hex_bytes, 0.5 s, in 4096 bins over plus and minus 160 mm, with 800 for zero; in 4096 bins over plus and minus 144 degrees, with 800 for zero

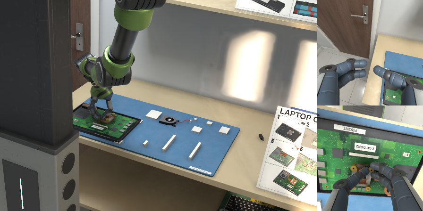R -178 956 1661, -5 100 1, -98 -6 17, 1, tips 0 -10 146, 12 9 146, -12 8 146. L -410 702 1785, 16 68 71, 97 2 -24, 12, tips 0 15 129, 12 -14 130, -12 -14 131. Base. Camera 1854, 3 47 88, 100 -7 0

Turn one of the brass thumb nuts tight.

81C80C7FB7FD7CEB5CFFF800800800800800800800800800800800800800800800E68800800800800800800800800800800800800
